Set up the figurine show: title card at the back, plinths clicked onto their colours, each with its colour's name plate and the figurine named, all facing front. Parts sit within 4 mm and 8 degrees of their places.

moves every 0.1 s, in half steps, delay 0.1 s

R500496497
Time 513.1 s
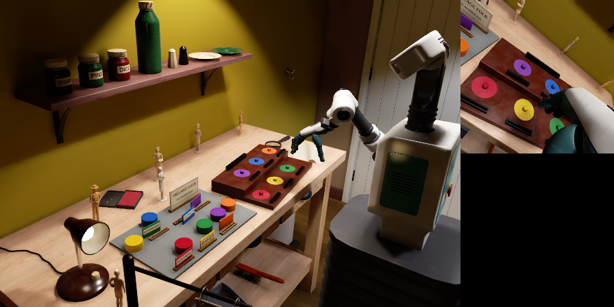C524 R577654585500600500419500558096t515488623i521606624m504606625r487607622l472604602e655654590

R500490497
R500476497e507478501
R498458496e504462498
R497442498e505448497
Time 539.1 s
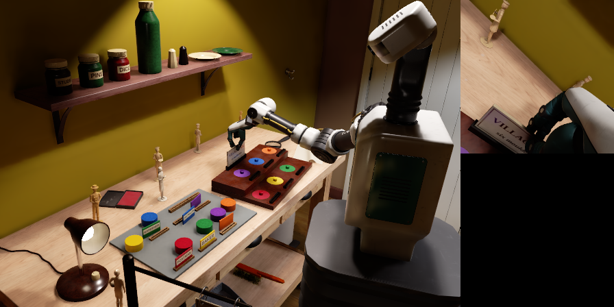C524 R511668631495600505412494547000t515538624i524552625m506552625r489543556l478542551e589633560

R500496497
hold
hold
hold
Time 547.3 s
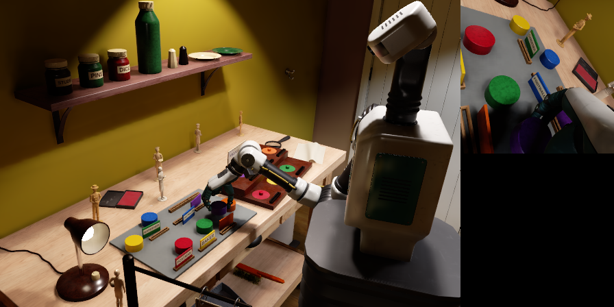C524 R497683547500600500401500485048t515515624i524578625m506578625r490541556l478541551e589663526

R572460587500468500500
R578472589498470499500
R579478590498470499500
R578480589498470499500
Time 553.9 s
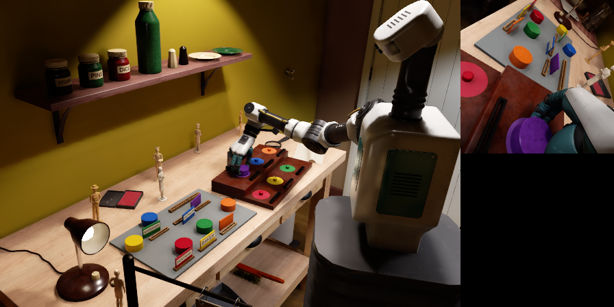C524 R517682609497600501436499423048t515515624i524577625m506577625r490543556l478542551e581629568

hold
R497496500
hold
hold
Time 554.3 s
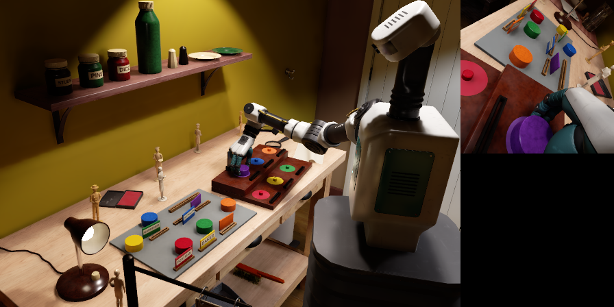C524 R517683609497600501436499423047t517515624i525578625m506577625r490543556l478542551e582629569

hold
R498496499
R498494499
R498492499
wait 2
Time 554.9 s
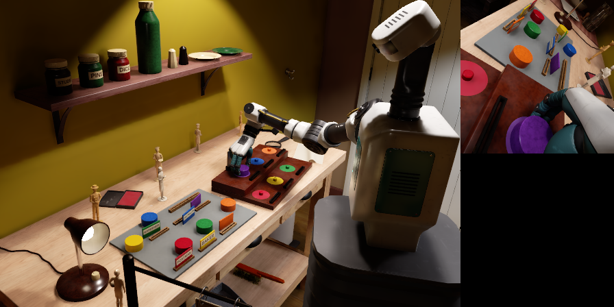C524 R517683609497600501436499423047t516515624i524578625m506577625r490543556l478542551e582629569

R501496496500500500500t500532492
hold
hold
hold
R501496496
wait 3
Rt500523495i499489498m500489497
Rt500507500i500497500m500497500
Rt500499500i500501500m500501500
Rt500497500i500504500m500503500
Rt500495500i500506500m500505500
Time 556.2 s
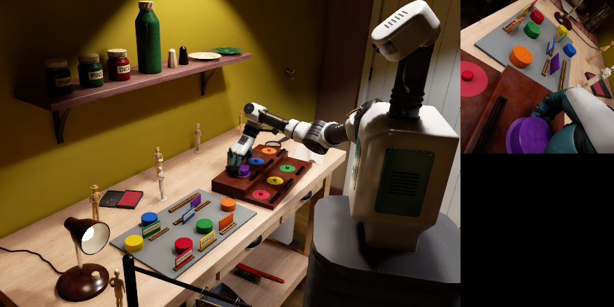C524 R517683609497600501436499423052t516512624i524579625m506579625r490543556l478542551e583629569

Rt499491500i499511500m500512500r500499502l500499501
Rt499493500i499507500m500508500r500498506l501498505
Rt499497500r500499505l501497505
Ri500499500r500499503l501498506
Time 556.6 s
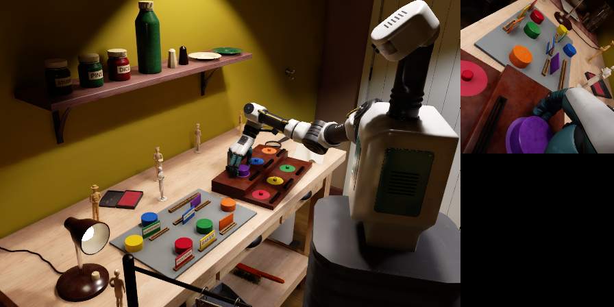C524 R517683609497600501436499423069t515504624i524588625m506588625r490541560l478540555e582629569

Rt500501500i500499500r500498504l500500503
Rl500501503
Rl501500502
R502492497r500500502l501500501
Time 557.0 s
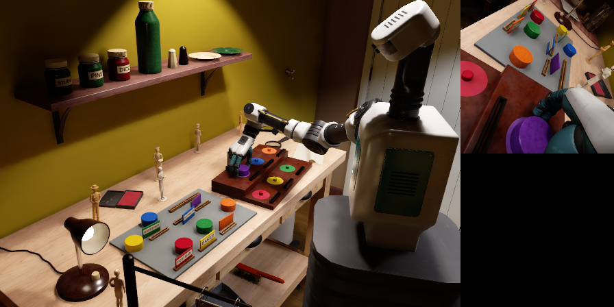C524 R517683609497600501436499423068t515505624i524588625m506588625r490539564l478540559e582629569

R501480498r500501501l501499501
R495464496502502501500r500501501
R479452481500506500500r500501501
R463452460501510498500
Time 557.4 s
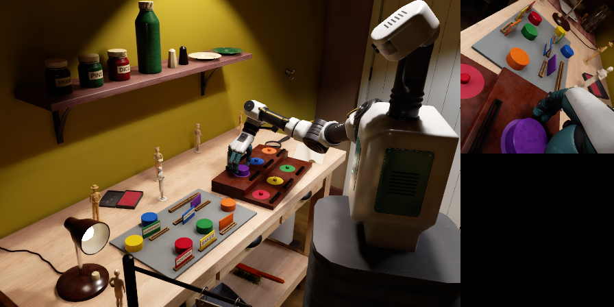C524 R516678608497600501435499424068t515505624i524588625m506588625r490540566l479539560e584628570

R437464438500514500500
R423480424500518500500
R415494418498520499500
R413500416498520499500
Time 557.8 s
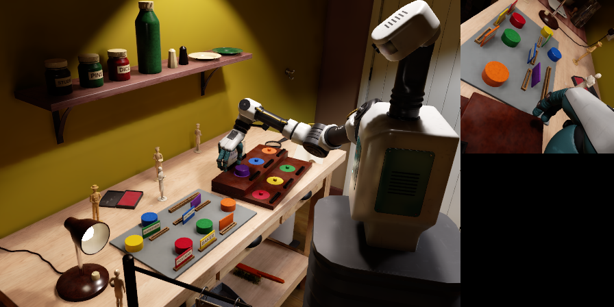C524 R502674596498600501427499431068t515505624i524588625m506588625r490540566l479539560e581634565

R413502416500520500500
R413502416500520500500
R413500416500520500500
R416500416500518500500
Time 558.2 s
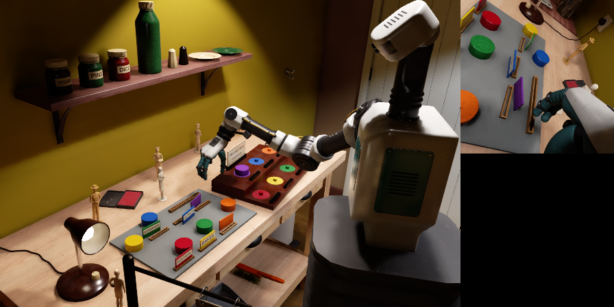C524 R485675580499600501419500442067t515505624i524588625m506588625r490540566l479539560e569641554

R416502416500518500500
R415502418500520500500
R415502418500520500500
R415500418501520498500
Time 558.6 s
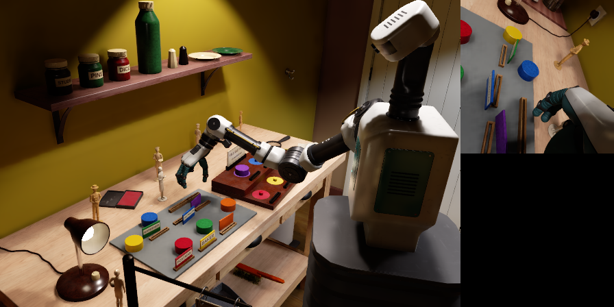C524 R468676564499600500412500453067t515505624i524588625m506588625r490540566l479539560e556644540

R415502418501518498500
R415500418500518500500
R415500418502520501500
R419500418502520501500
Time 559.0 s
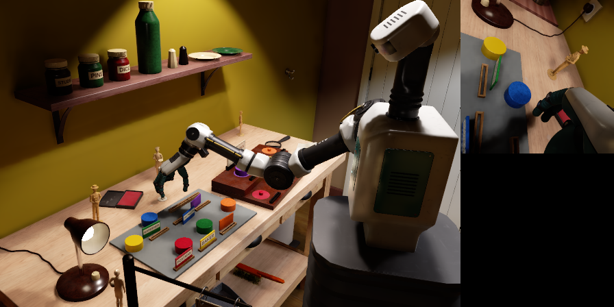C524 R451676549500600500407500464067t515505624i524588625m506588625r490540566l479539560e543641525

R426500426500518500500
R435500436500514500500
R452500452500510500500
R470498466502508501500
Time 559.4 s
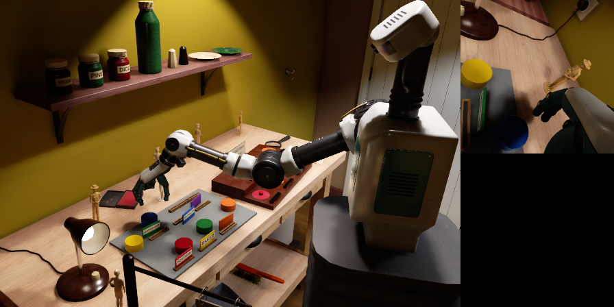C524 R438677537501600500403501474067t515505624i524588625m506588625r490540566l479539560e534633515

R488498483
R498496493
hold
hold
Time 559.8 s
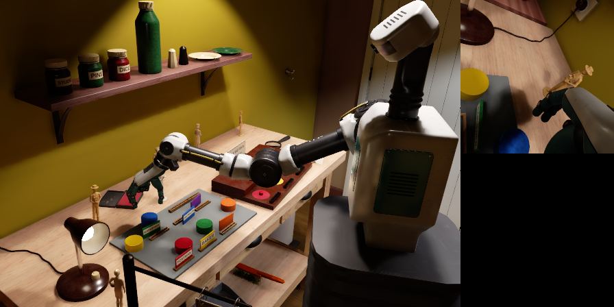C524 R436677535501600501403501476067t515505624i524588625m506588625r490540566l479539560e533632514

hold
R502500497
R502516497
R504538498499498502500
R505558497
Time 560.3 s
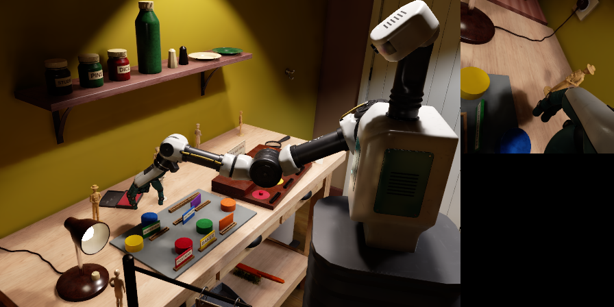C524 R436681535500600500403500476067t515505624i524588625m506588625r490540566l479539560e533632514

R504566498
R502554497
R502532497
R502514497
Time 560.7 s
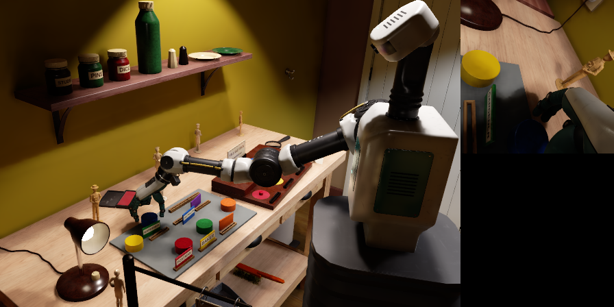C524 R437692535500600500403500475067t515505624i524588625m506588625r490540566l479539560e533632514

hold
hold
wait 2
Rt500505500i500495500m500495500
hold
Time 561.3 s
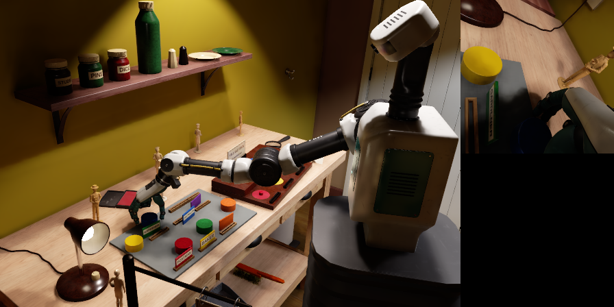C524 R437693535500600500403500475067t515505624i524587625m506588625r490540566l479539560e533631514

Ri500495500m500495500
Rt500504500i500495500m500495500
Rt500504500i500495500m500495500
Rt500504500i500495500m500495500
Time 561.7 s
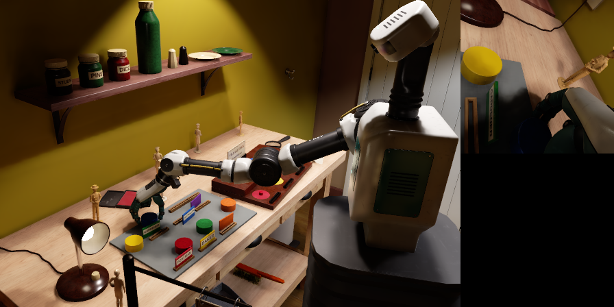C524 R437693535500600500403500475055t515511624i524580625m506581625r490540566l479539560e533631514

Rt500499500i500495500m500495500
Rt500504500i500498500m500498500
Rt501518498i499493499m500494498r500500498l500501498
Rt502531494i499489498m500489497r500500497l500500497
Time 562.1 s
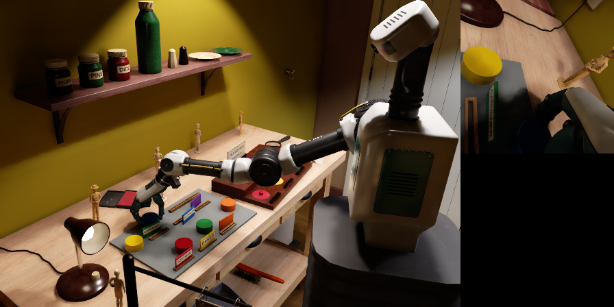C524 R437693535500600500403500475050t515512625i524578625m506578625r490540566l479539559e533631514

Rt502533492i499486497m500486496l501500497
Rt502533492i499482497m500484496r500500497l501500497
Rm500483495r500500497
Rl500500498
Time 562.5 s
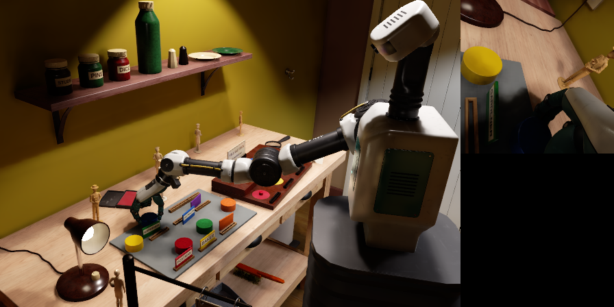C524 R437693535500600500403500475048t515514624i524577625m506577625r490540562l479539556e533632514

Rr500500497l500500498
hold
R502494497t503533492r500501497l500501498
R503484500
R506472502500502500500
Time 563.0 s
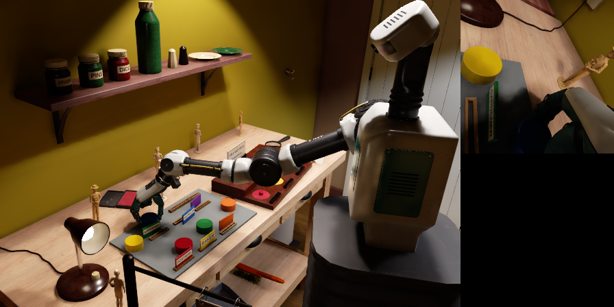C524 R437693535500600500403500475048t515514624i525577626m506577625r490540558l479540553e533632514

R521462519500512500500r500501499l500501499
R542458538500522500500
R561454561500532500500
R574454574500538500500r499501499l500501499
